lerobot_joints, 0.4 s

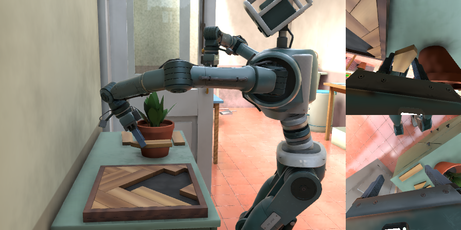R joints 117 43 -86 122 -61 98 -99, 326 -134 280, 0 0 -100, 0 100 0, 110. L joints 96 39 -113 64 -54 94 49, 487 265 95, -44 -24 -87, 47 -88 1, 48. Torso joints 403. Base. Camera -1 1334 433, 32 -93 -20, -95 -33 0
{"right_j1.pos": 117.0, "right_j2.pos": 42.7, "right_j3.pos": -86.4, "right_j4.pos": 121.6, "right_j5.pos": -61.4, "right_j6.pos": 97.7, "right_j7.pos": -98.5, "right_grip.pos": 100, "left_j1.pos": 96.3, "left_j2.pos": 39.0, "left_j3.pos": -112.9, "left_j4.pos": 64.4, "left_j5.pos": -54.1, "left_j6.pos": 94.5, "left_j7.pos": 48.7, "left_grip.pos": 44, "t1.pos": 402.7, "forward.pos": 0.0, "left.pos": 0.0, "turn_left.pos": 0.0}

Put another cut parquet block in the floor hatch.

{"right_j1.pos": 117.0, "right_j2.pos": 42.6, "right_j3.pos": -86.3, "right_j4.pos": 121.6, "right_j5.pos": -61.4, "right_j6.pos": 97.7, "right_j7.pos": -98.4, "right_grip.pos": 100, "left_j1.pos": 96.3, "left_j2.pos": 39.1, "left_j3.pos": -112.9, "left_j4.pos": 64.5, "left_j5.pos": -54.1, "left_j6.pos": 94.4, "left_j7.pos": 48.6, "left_grip.pos": 35, "t1.pos": 402.7, "forward.pos": -0.6, "left.pos": 4.7, "turn_left.pos": 4.1}
